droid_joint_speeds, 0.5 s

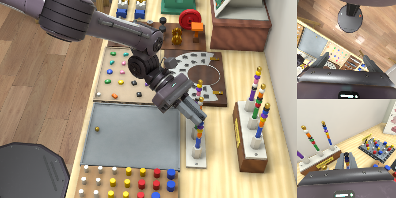R joints 88 59 -126 86 -58 -65 5, 531 -569 154, 39 -83 -39, -90 -43 2, 14. L joints 155 7 -109 116 -46 53 -150, 304 -52 413, 0 0 -100, 0 100 0, 110. Torso joints 856. Base. Camera 85 -1170 922, 32 65 -69, 90 -43 2

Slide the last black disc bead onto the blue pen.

[0.00, 0.00, 0.00, 0.01, 0.00, 0.00, 0.00, 0.77, 0.00, 0.00, 0.00, 0.00, 0.00, 0.00, 0.00, 0.00, 0.000, 0.000, 0.000, 0.000]
